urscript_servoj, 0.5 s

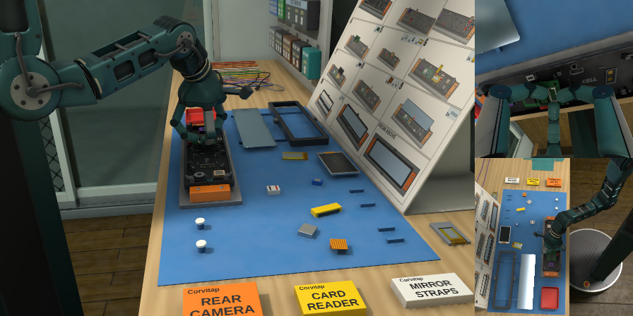R joints -65 -9 115 10 -67 171, 190 295 37, -6 2 -100, -27 -96 -1, 16, tips 0 -19 137, 12 7 134, -14 8 136. Torso joints 739. Base. Camera 594 -423 370, -37 83 -41, 92 40 -2
servoj([-1.1310, -0.1503, 2.0017, 0.1685, -1.1631, 2.9889])
rq_move(227)
set_thumb([0.000, -0.019, 0.137])
set_index([0.012, 0.007, 0.134])
set_middle([-0.014, 0.008, 0.136])
set_torso([0.739])
set_base([0.000, 0.000, 0.0000])

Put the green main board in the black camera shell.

servoj([-1.0341, -0.1742, 1.9630, 0.3496, -1.1036, 2.8431])
rq_move(253)
set_thumb([0.000, -0.012, 0.133])
set_index([0.012, 0.003, 0.133])
set_middle([-0.011, 0.002, 0.133])
